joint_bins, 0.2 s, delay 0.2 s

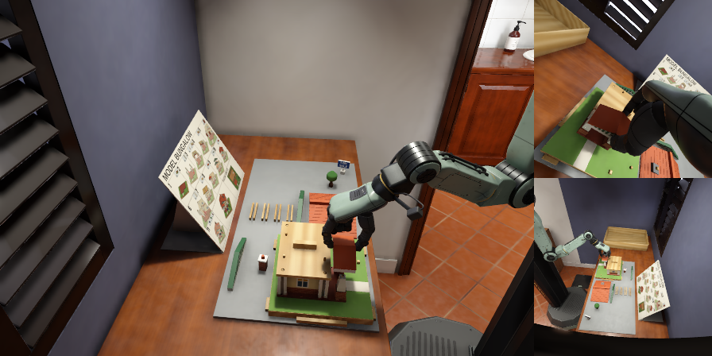R joints -37 -4 122 -16 -83 23, 461 243 168, 2 0 -100, 98 20 2, 28, tips 20 23 148, 19 87 150, 8 54 75, -13 52 68. Torso joints 811. Base. Camera 419 915 809, 27 -78 -57, -95 -32 -1

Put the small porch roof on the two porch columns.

128 128 127 128 128 128 28 128 128 128 128 128 128 128 128 128 128 128 128 128 128 128 128
